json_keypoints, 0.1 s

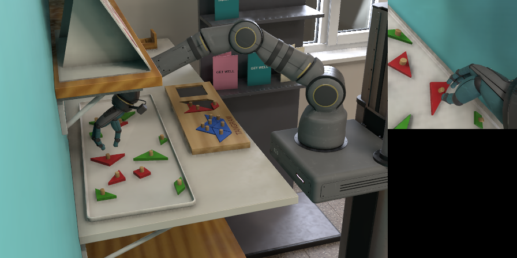R 647 -163 57, -1 0 -100, 100 -1 -1, 23, tips 13 21 105, 20 57 106, 5 57 106. Base. Camera 740 1153 736, -23 -87 -44, -96 27 -3
{"arm": {"points": [648.1, -163.7, 177.1, 625.6, -163.0, 57.2, 669.0, -163.5, 56.9], "thumb": [12.8, 21.3, 104.8], "index": [20.4, 57.3, 105.5], "middle": [5.3, 57.3, 105.7]}, "base": [0.0, 0.0, 0.000]}

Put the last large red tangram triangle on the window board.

{"arm": {"points": [655.1, -159.5, 172.6, 633.4, -158.9, 52.6, 676.8, -159.3, 52.6], "thumb": [12.9, 21.0, 104.8], "middle": [5.2, 57.9, 105.7]}, "base": [0.0, 0.3, 0.000]}
